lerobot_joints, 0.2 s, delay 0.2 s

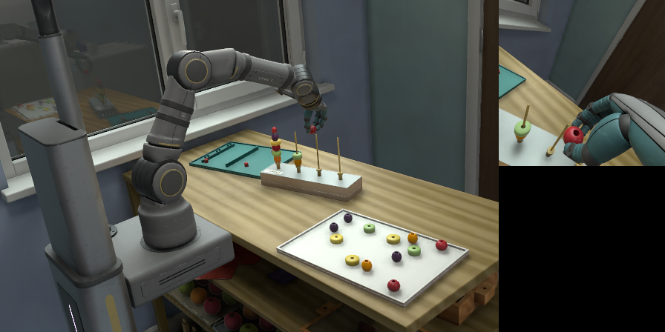R joints -4 22 -13 92 44 40 -34, 582 31 215, -3 30 -95, 100 10 0, 19, tips 13 23 104, 20 55 105, 5 54 105. Torso joints 529. Base. Camera -477 -1148 746, 53 76 -37, 79 -61 -12
{"j1.pos": -4.4, "j2.pos": 22.0, "j3.pos": -13.5, "j4.pos": 91.6, "j5.pos": 43.8, "j6.pos": 39.8, "j7.pos": -33.9, "grip.pos": 24, "thumb_x.pos": 13.2, "thumb_y.pos": 23.0, "thumb_z.pos": 104.2, "index_x.pos": 20.4, "index_y.pos": 55.2, "index_z.pos": 105.2, "middle_x.pos": 5.4, "middle_y.pos": 54.3, "middle_z.pos": 105.0, "t1.pos": 528.7, "forward.pos": 0.0, "left.pos": 0.0, "turn_left.pos": 0.0}

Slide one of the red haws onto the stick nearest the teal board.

{"j1.pos": -13.6, "j2.pos": 26.3, "j3.pos": -13.5, "j4.pos": 86.5, "j5.pos": 43.2, "j6.pos": 39.1, "j7.pos": -30.3, "grip.pos": 6, "thumb_x.pos": 15.1, "thumb_y.pos": 36.0, "thumb_z.pos": 100.3, "index_x.pos": 19.2, "index_y.pos": 47.9, "index_z.pos": 103.2, "middle_x.pos": 4.7, "middle_y.pos": 48.8, "middle_z.pos": 102.4, "t1.pos": 528.5, "forward.pos": 0.0, "left.pos": -0.1, "turn_left.pos": 0.0}
